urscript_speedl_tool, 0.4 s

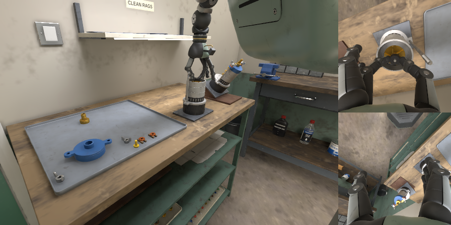R 394 -19 608, 0 100 0, -100 0 -2, 126, tips 0 -75 145, 23 74 147, 0 74 147, -23 74 147. L 128 160 773, -1 100 -1, -91 -1 -41, 17, tips 0 19 144, 23 -78 145, 0 -16 146, -23 -79 145. Base. Camera 343, 1 40 92, 100 -2 0

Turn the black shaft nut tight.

speedl(in_tool([0.000, 0.000, 0.000, 0.00, 0.00, 0.00]), a=5) # right
rq_move(0) # right
set_thumb([0.000, 0.000, 0.000]) # right
set_index([0.000, 0.000, 0.000]) # right
set_middle([0.000, 0.000, 0.000]) # right
set_ring([0.000, 0.000, 0.000]) # right
speedl(in_tool([0.004, 0.001, 0.001, 0.00, 0.01, 1.83]), a=5) # left
rq_move(251) # left
set_thumb([0.000, 0.000, 0.000]) # left
set_index([0.000, 0.000, 0.000]) # left
set_middle([0.000, 0.000, 0.000]) # left
set_ring([0.000, 0.000, 0.000]) # left
set_base([0.000, 0.000, 0.000])
